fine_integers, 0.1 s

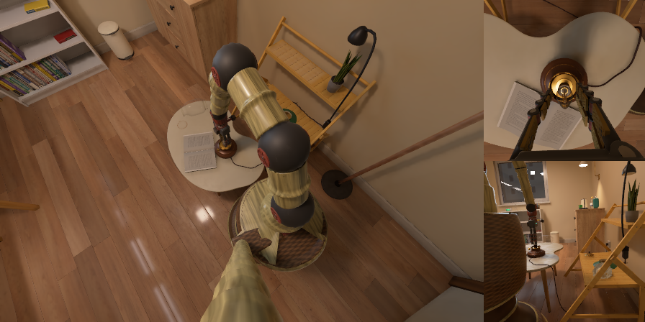R 557 71 225, -2 0 -100, -95 -30 1, 52. Base. Camera 30 171 1181, 34 -14 -93, -38 -92 0
55652,7063,22463,25275,-18516,-196,5195,0,0,0

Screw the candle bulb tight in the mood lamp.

55613,7110,22558,25278,-18504,-210,2995,-4,10,2
